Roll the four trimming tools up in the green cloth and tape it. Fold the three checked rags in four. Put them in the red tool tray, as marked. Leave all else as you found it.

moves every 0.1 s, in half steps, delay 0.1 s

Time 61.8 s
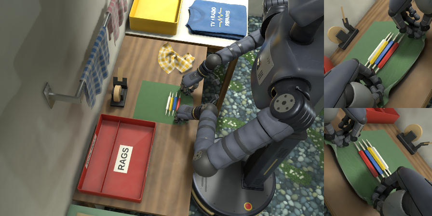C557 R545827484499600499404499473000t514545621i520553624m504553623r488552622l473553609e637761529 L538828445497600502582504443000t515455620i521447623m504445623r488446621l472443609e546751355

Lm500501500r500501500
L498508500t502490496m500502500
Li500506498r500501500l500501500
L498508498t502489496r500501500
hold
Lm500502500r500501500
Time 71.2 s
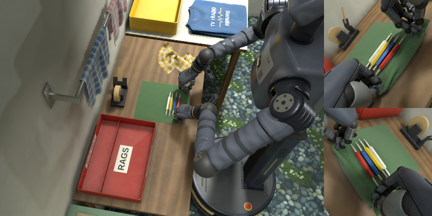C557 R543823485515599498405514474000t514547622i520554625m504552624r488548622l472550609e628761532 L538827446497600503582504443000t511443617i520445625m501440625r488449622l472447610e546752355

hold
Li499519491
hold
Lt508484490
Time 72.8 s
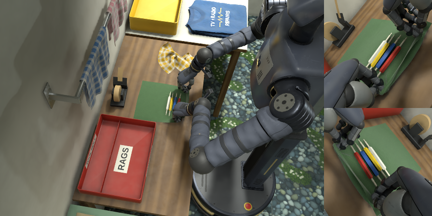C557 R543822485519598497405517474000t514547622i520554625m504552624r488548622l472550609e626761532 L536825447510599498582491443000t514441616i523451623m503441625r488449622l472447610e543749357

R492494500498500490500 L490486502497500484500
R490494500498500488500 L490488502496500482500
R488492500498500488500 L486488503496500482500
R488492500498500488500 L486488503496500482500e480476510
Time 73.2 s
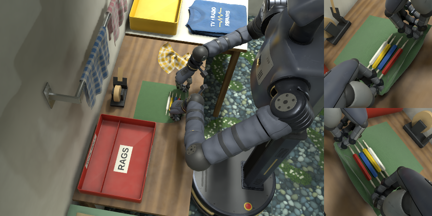C557 R540821485527596496407525473000t514547622i520554625m504552624r488548622l472550609e620762533 L534822447524597495580478444000t514441616i523451623m503441625r488449622l472447610e538744358

R488490500498500490500 L486490503497500484500e482478510
R490490500498500490500 L488492502498500488500e487484507
R494494499 L494494501500500492500e493490504
R496498501499500496500 L496496501501500494500
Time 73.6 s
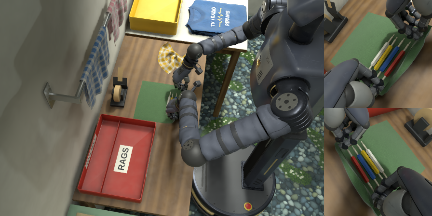C557 R539819485533594494409530473000t514547622i520554625m504552624r488548622l472550609e616762533 L532820448532595494577470444000t514441616i523451623m503441625r488449622l472447610e536741360

R498498500
hold
hold
R500500500 L500500500
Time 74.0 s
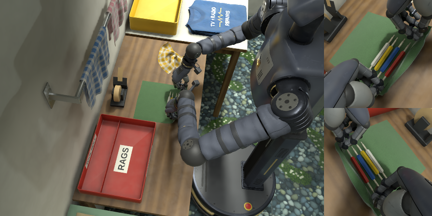C557 R538819485534594494409531473000t514547622i520554625m504552624r488548622l472550609e615762532 L532820448534594494577469444000t514441616i523451623m503441625r488449622l472447610e535740360

R498500500500500498500 L498498500500500498500
R494500499499500496500 L494498501499500496500
R488500500498500492500 L488498502498500492500
R484500503498500488500 L484498503498500488500
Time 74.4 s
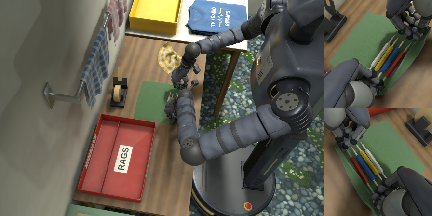C557 R538819485536593494410533473000t514547622i520554625m504552624r488548622l472550609e614763532 L531819448536593494576467444000t514441616i523451623m503441625r488449622l472447610e535740360

R478500504497500484500 L478496504497500486500
R476500503498500482500 L476496505497500484500
R476500503498500482500 L476496505496500482500
R476500503496500482500 L476498505496500482500
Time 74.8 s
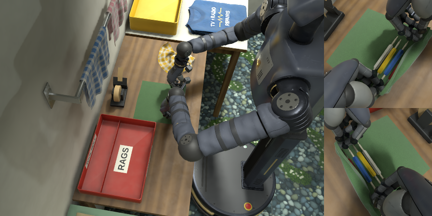C557 R533818486546588492414543472000t514547622i520554625m504552624r488548622l472550609e606763531 L527819449546589492572458445000t514441616i523451623m503441625r488449622l472447610e533738363

R476500505496500482500 L476498505496500482500
R476500503497500484500 L476500505498500482500
R476502503497500484500 L476502503496500482500
R476502503496500482500 L478502504496500482500
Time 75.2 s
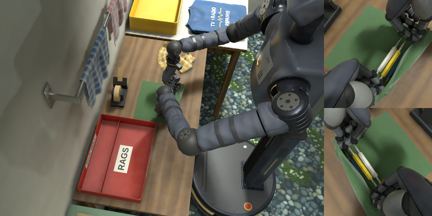C557 R529818487557581490420552471000t514547622i520554625m504552624r488548622l472550609e596763528 L523818450557581490565447446000t514441616i523451623m503441625r488449622l472447610e532737368

R476502505498500482500 L476504505497500484500
R476504505499500484500 L476504505497500484500
R476506503497500484500 L476506505496500482500
R476506503497500484500 L476506505498498482500
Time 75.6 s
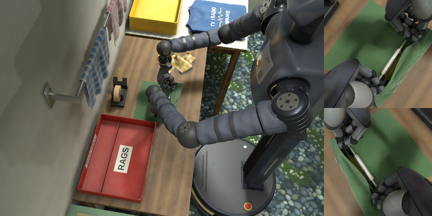C557 R524819487568572488428563469000t514547622i520554625m504552624r488548622l472550609e584762523 L517819451568572487557437448000t514440615i523452623m503441625r488449622l472447610e533738378

R476506505496500482500 L476508503497498484500
R476508505499500484500 L476508503497500484500
R478508502499500486500 L478508504497500486500
R482506502498500488500 L482506504498500488500
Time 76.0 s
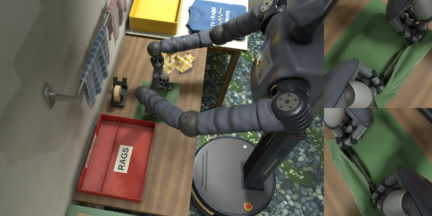C557 R520820488576564487436570468000t514547622i520554625m504552624r488548622l472550609e576760519 L513820452576564487550430449000t514440615i523452623m503441625r488449622l472447610e534739387

R488504502498500490500 L488506500498500490500
R494502501 L494504499499500494500
R498500500500500498500
hold
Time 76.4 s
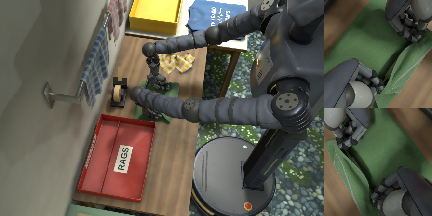C557 R517821489579559486440573467000t514547622i520554625m504552624r488548622l472550609e570757515 L511821452580559486546427450000t514440615i523452623m503441625r488449622l472447610e538738401

hold
hold
hold
hold
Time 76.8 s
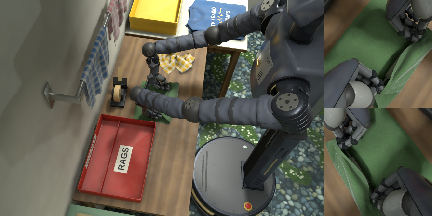C557 R517821488580559486440573467000t514547622i520554625m504552624r488548622l472550609e569757515 L511821452579559486546427450000t514440615i523452623m503441625r488449622l472447610e538738401

hold
hold
hold
hold
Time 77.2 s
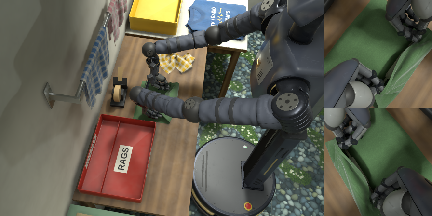C557 R517821489580559486440573467000t514547622i520554625m504552624r488548622l472550609e569757515 L511821452579559486546427450000t514440615i523452623m503441625r488449622l472447610e538738401

hold
R498500500500500502500
R496502501501500504500 L498500500501500504500
R492502502501500506500 L496500501502500508500
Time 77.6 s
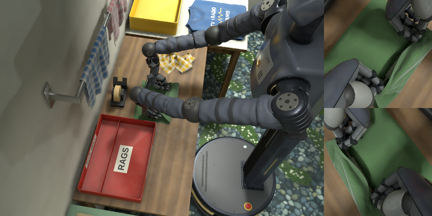C557 R517821489579560486440573467000t514547622i520554625m504552624r488548622l472550609e569757515 L511821452579559486546427450000t514440615i523452623m503441625r488449622l472447610e538738401

R490502500502500510500 L494500499502500510500
R488502500502500512500 L494500499502500510500
R488504502502500512500 L494500499502500512500
R486504503502498512500 L496500501502500512500
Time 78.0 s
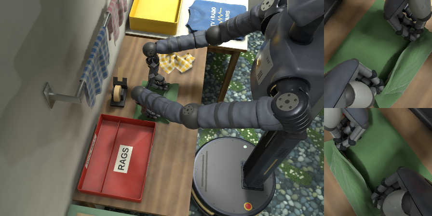C557 R515822489575565487435569468000t514547622i520554625m504552624r488548622l472550609e570758516 L510821452575565487551431449000t514440615i523452623m503441625r488449622l472447610e536738395

R488504500502500510500 L496500501502500510500e489494476
R492502500502500508500 L496500499502500508500
R494502501501500506500
hold
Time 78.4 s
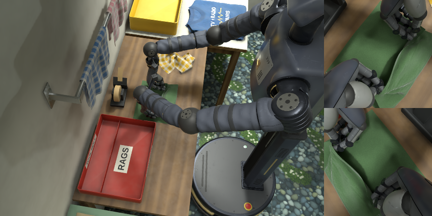C557 R512823489570570488430565469000t514547622i520554625m504552624r488548622l472550609e571758517 L509821452570570488556435448000t514440615i523452623m503441625r488449622l472447610e534737389

hold
hold
hold
hold
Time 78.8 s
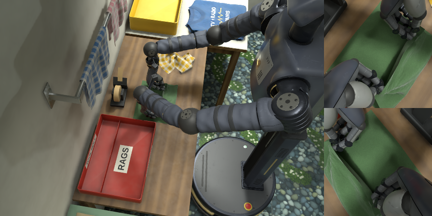C557 R512823489570571488430564469000t514547622i520554625m504552624r488548622l472550609e572758517 L509821452570570488556436448000t514440615i523452623m503441625r488449622l472447610e534737389

R500498500500500502500i500489496 L500500500500500502500t505488492
R500496500t502505498i500493498m501500500r500504500l500503500 L498500500501500504500t503499499i497506497m501508496r500497500l500497500
R500496500500500502500t501491502i501503500m500507501r500508500l499510501 L498498500501500504500t502518507i499495501m501501499r500492500l500495500
R498496500501500504500t501488503i500504500m500506501r500511500l500509500 L500498500501500504500t501526509i499491503m501499500r500492500l500492500
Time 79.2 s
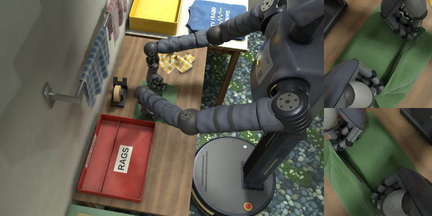C557 R512822489569571489429564469000t514547622i521554626m504552624r488550622l472552609e572758517 L508821452569572488557437447000t513440615i522451623m502441625r488447621l472445610e533737388

R498496500t501482502i500512500m500509500r500512500l501511500 L498498500501500504500t502536510i499483503m501493500r500491500l500489500
R498496500i500510500m500509500r500509500l501508499 Lt503542510i499479503m501492500r500491500
R500498500498500502500r500507500l500507500 L500498500500500502500t505546509i499476503r500494500l501494500
Rl500504500 Lt505520503i499488501m501498500
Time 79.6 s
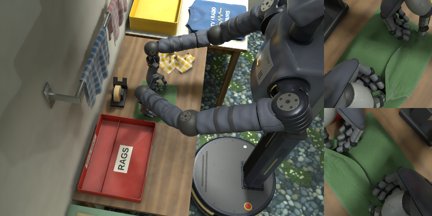C557 R511822490568573489428562469020t515529624i521565625m504564625r488563622l473565609e573758518 L508821452567573488558438447023t514473624i521436625m503434625r488435621l472434610e533737387

Lt500497500i500500501m501501500
Rl500501500 L500500500t499488500i500505500
Lt499489499
hold
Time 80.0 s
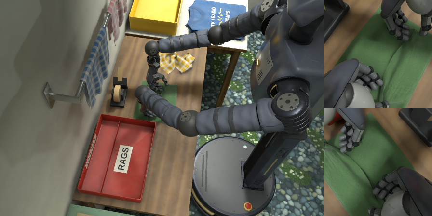C557 R512822490567573488428562469023t515528624i521566625m504566625r488566622l473568609e573759518 L508821452567573488558438447026t515474625i521433626m504434626r488434621l473432610e533737386

hold
R496498501500500502500 L498498500500500502500
R492494502501502506500t500499500m500501500r500501500l500501500 L494496501501500506500t500501500i500499500r500499500l500498500
R486490501502502510500 L486492501502500510500
R484488501505500513500t500498500i500502500m500502500r500502500l500502500 L482488500503500514500m500499500r500498500
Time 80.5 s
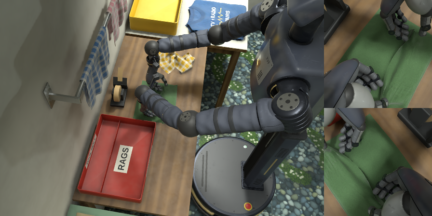C557 R510821490565575488426560470024t515527624i521566625m504566625r488567622l472568609e574759518 L507821453565575489560440447024t515473624i521434625m504434626r488434621l473431610e532737385

R486484503506500517500 L484484501504500518500
R492482502504500520500t500498500i500503500m500502500r500502500l500503500 L488482500504500520500t500501500i500499500m500498500r500498500l500498500
R498478500502500522500r500502500 L494480499504500522500
R502476500502500522500t500497500i500503500m500503500r500503500l500503500 L497478496502500522500t500502500i500498500m500498500
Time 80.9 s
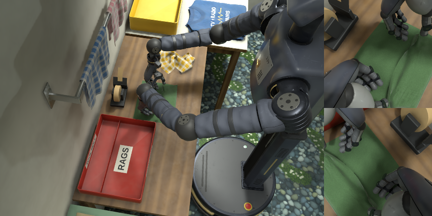C557 R507818490555583491418550472028t515525624i521569625m504568625r488569622l472571609e578760522 L503818453555583491567450445027t515474624i521433625m504432626r488431622l473430610e530734378

R504476499504500520500 L501476496502500520500r500499500
R504476499504500520500t500497500i500502500m500503500r500503500l500503500 L501476496504500520500t500502500r500499500l500499500
R504476499504500520500l500502500 L501478494504500520500
R506478499503500516500i500501500 L501478496503500516500e493480475
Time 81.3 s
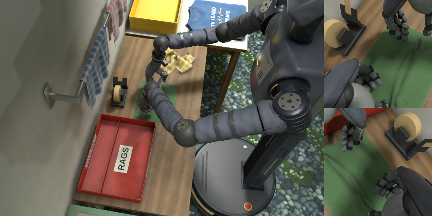C557 R507814490543590493412540473033t515523624i521571625m504571625r487572622l472574609e583760525 L503814452543590492573461444030t515475624i521431625m504431626r488430622l473429610e528731372

R504484499502500510500i500501500 L501484496502500512500e493484485
R502490500500500508500 L502492498
L500498498500500502500
R500498500500500500500 L500498500
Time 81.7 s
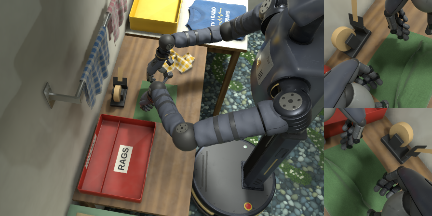C557 R508810490534594494409531473036t515522624i521572625m504572625r487573622l472575609e588761527 L503810451534594494577469444030t515476624i521431625m504431626r487430622l473428610e527728368

R500500500
hold
hold
hold
R503500495500502502500t500499500i500501500m500501500r500501500l500501500 L501496494500502502500
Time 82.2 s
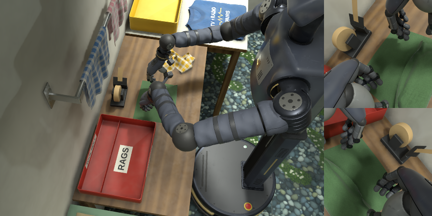C557 R508810490534594494409531473036t515522624i521572625m504572625r487573622l472575609e588761527 L503810451534594494577469444030t515476624i521431625m504431626r487430622l473428610e527728368

R506500489501504506500t500496500i500503500m500504500r500503500l500504500 L503492485501506506500
R512502477504506509500i500503500r500503500 L504486471504510511500
R518502468506508511500t500495500i500504500m500504500r500504500l500504500 L505480456505516515500t500499500m500501500r500501500l500501500
R524504458507512515500t500495500i500504500m500504500r500504500l500504500 L507476445507520517500
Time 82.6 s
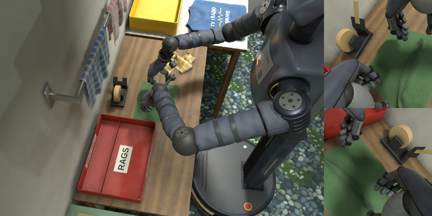C557 R510811486528596495406527478043t515518624i521576625m504576625r487576622l472579609e592763526 L503808446526596494574476438030t515476624i521431625m504431626r487430622l473428610e528726360

R525504454506514517500i500504500r500504500l500504500 L510474439508522519500t500498500i500501500
R524506456506514519500t500495500i500505500m500505500r500505500l500505500 L510476439508522521500t500499500e515476422
R523506461506514519500 L508480441506524521500t500499500m500501500r500501500l500501500e518476427
R520506467506514519500t500494500i500506500m500506500r500506500l501505500 L507486445506524521500i500501500
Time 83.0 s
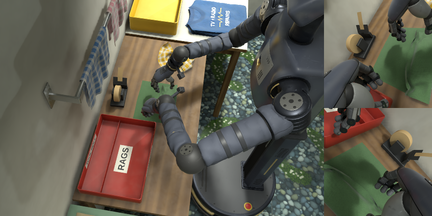C557 R514812477515599497402514489054t515512624i521581625m504582625r487582622l472585609e601768522 L504803433511599497565490425028t515474624i521432625m504432626r488431622l473429610e531722343

R517506472507514517500t500497500i500503500m500503500r500503500l500502500 L509492445508524521500t500499500r500502500l500502500
R512506479505510513500t500496500i500504500m500504500r500504500l500502500 L510496447511526514500t500494499i500503499m500502499
R509504482502508508500t500497500i500503500r500503500l500502499 L508500449514526507500t500498500i500502500m500502500r500502500l500502500
R507506486501506504500 L505500452517526505500t500494498i500503499m500502499
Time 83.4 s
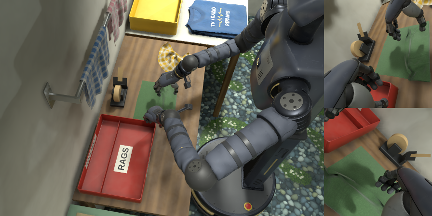C557 R516813473505600500400505497063t515508624i521586625m504586625r487586622l472588609e606770518 L505801423500600502553502415023t515471624i521434625m504433625r488433621l473431610e536720333

R508508488501504504500t501498500i500502500m500502500r500502500l500501499 L505502454519526502500t499500500i500501500m500502500r500502500l500502500
R506508491 L506502458517524503500t500495499i500502500r500501500
R505506493500502502500 L504502469515522503500t501488497i500506499m500503499
R505506493500504502500t500499500l499505499 L500500467513518503500t500503500i500499500m500499500r500501500l500501500e457408548
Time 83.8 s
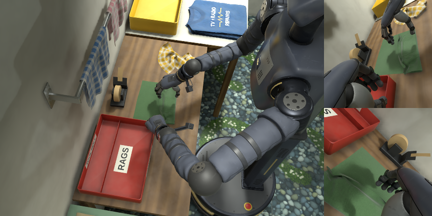C557 R518814470503600500400503499067t515506624i521588625m504588625r487589622l473586610e608771515 L507802414498599515536515408017t515468623i520436625m504436625r488435621l472433610e537710326

R505506493500504502500e503502493 L494500460513518503500t500497500i500502500m500502500e479446527
R505506493500504502500i500501500m500501500r500501500l500504499 L504504460515522501500t499506502i500498501m500499501r500502500l500502500e497484505
R504506491500504502500t500499500e507502493 L510508457515526501500t501494499i500504499m500501500e506506491
R504506489501504504500i500501500m500501500r500501500e508508490 L507510456517526503500t500502501i501500500r500502500l500502500e509518486
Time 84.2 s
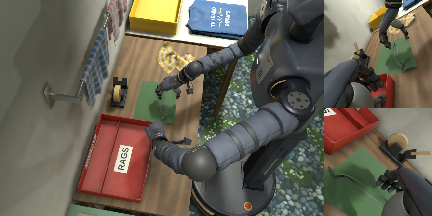C557 R519815469501600500400501503068t515505624i521589625m504589625r487589622l472591608e609771514 L507802407499597526521525406014t515466623i521438625m504436625r488436621l472434610e532698331

R505508493501504504500t500499500l500501500 L506512458517526503500t501495498i500503499m500502499e510524488
R503506495498504502500t500498500i500501500m500501500r500501500 L505510462519528502500t500503501i500498501m500500501r500502500l500502500e509526492
R503510495498504502500 L505514464519528502500t500493498i500503499m500502499e509536494
R503508495501504504500i500501500m500501500r500501500l500501500 L505518464517528503500t499503502i500501501m500503501r500502500e509544496
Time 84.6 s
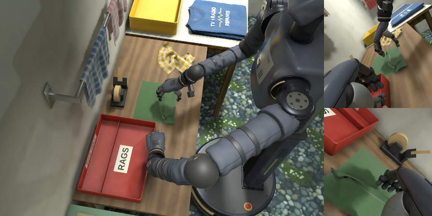C557 R519817467499600500400499505071t515504624i521589625m504589625r487590622l473592608e611772512 L508804399503592538502538408011t516464623i521439625m504437625r488438621l472436610e534702329

R503506495501504504500 L504516469517524503500t500496499i500503499m500502499r500501500e510546498
R502506498 L503516473515522503500t500504502i500498501m500500501e509544502
R500506502500502500500 L502512481511516502500t500503501i500500501m500501500e507536503
R500504502500502500500 L500508490506510501500i500499501e505524503
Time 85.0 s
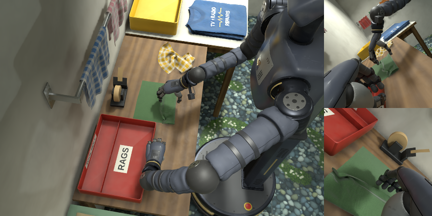C557 R519819466497600500400497508072t515503624i521590625m504590625r487591622l473591608e613773510 L509807392509587548484549414010t515465624i521440625m504439625r488440621l472437610e536713329

L501506496m500501500
hold
hold
hold
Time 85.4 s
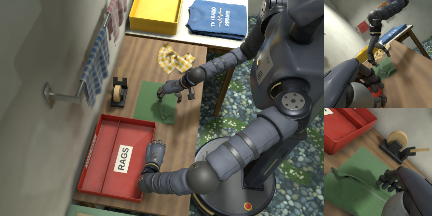C557 R520819466497600500400497509072t515503624i521590625m504590625r487591622l473591608e613774510 L509808392510587549483550415011t515466624i521440625m504440625r488440621l472437610e536715329

R500510500
R498520500
R500524500
R500522500
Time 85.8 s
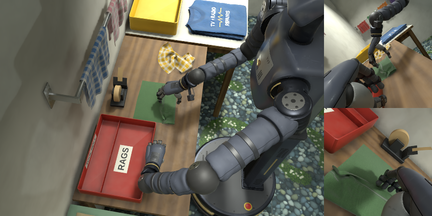C557 R519822466497600500400497509072t515503624i521590625m504590625r487591622l473591608e613774509 L509808392510587549483550415011t515466624i521440625m504440625r488440621l472437610e536715329

R500522500
R500520500500500502500 L500500500500502502500
R500512500
R500504500 L500500500500500500500
